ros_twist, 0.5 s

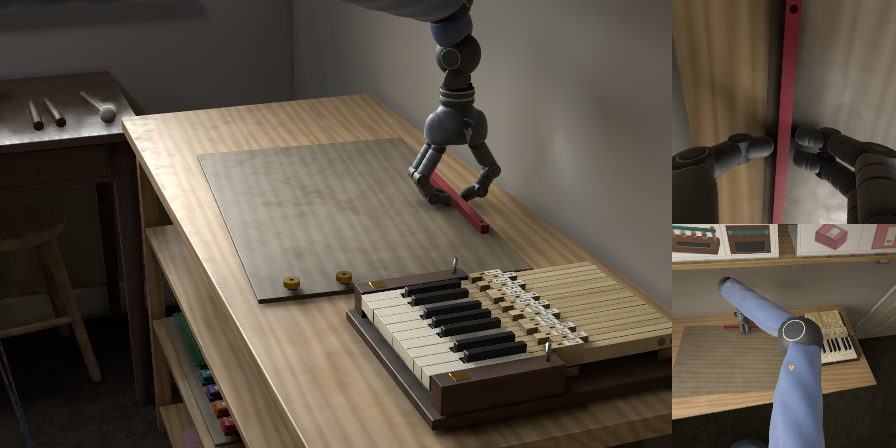R 979 -196 13, 0 -1 -100, -100 9 0, 23, tips 0 -24 159, 15 22 160, -15 22 160. Base. Camera 173 -1884 714, 30 88 -37, 94 -33 -1

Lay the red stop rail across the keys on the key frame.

twist: {linear: {x: 0.000, y: 0.000, z: -0.001}, angular: {x: 0.00, y: 0.00, z: 0.00}}
gripper: {position: 0.011}
thumb: {thumb_x: 0.000, thumb_y: 0.012, thumb_z: -0.002}
index: {index_x: 0.000, index_y: -0.011, index_z: 0.000}
middle: {middle_x: 0.000, middle_y: -0.010, middle_z: 0.000}
cmd_vel: {linear: {x: 0.000, y: 0.000}, angular: {z: 0.000}}
